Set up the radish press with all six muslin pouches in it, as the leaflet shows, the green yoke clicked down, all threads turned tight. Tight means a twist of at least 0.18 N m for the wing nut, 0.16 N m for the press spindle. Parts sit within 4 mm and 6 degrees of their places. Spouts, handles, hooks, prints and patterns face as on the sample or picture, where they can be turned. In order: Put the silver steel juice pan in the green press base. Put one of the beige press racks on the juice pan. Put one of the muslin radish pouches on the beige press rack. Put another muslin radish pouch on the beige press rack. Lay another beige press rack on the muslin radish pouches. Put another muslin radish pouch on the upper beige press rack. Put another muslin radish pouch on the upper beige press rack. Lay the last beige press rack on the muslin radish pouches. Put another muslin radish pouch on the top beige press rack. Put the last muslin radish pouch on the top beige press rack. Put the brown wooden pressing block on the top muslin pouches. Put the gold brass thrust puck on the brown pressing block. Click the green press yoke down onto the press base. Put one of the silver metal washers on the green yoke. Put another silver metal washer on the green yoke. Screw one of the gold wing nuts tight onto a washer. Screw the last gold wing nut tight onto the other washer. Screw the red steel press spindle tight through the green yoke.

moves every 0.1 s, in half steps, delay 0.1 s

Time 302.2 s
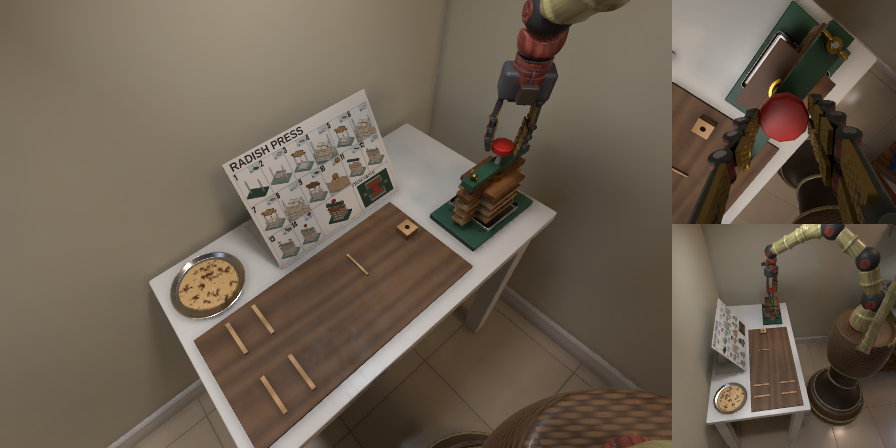C551 R586640414500600500598500478049e586517322

hold
hold
R501498499500528500500
R501498499500562500500
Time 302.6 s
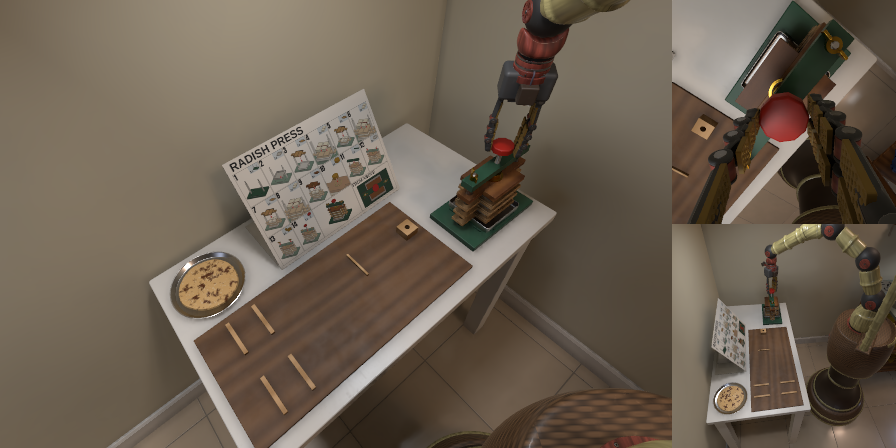C551 R586640414500600500597500477048e586517322

R501498499500594500500
R503498497500612500500
R503498497500624500500
R503498497499626501500
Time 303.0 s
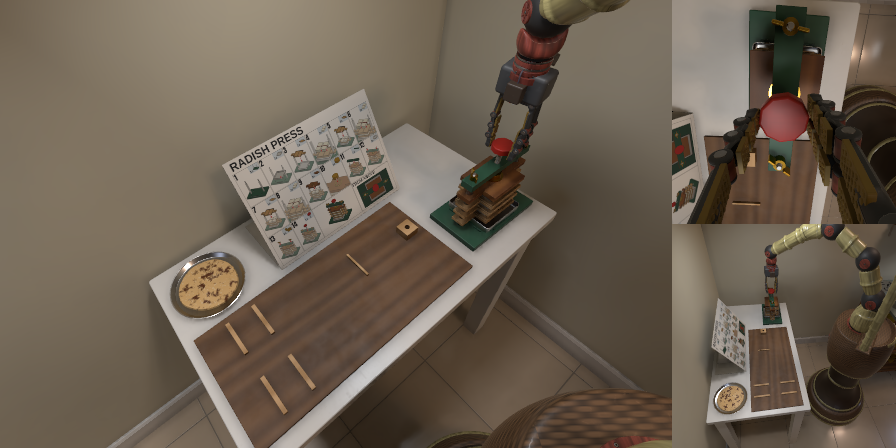C551 R586640414500600501561500421048e586517322

R503498497500626503500
R503498497500626503500
R503498497499628501500
R503498497499628501500
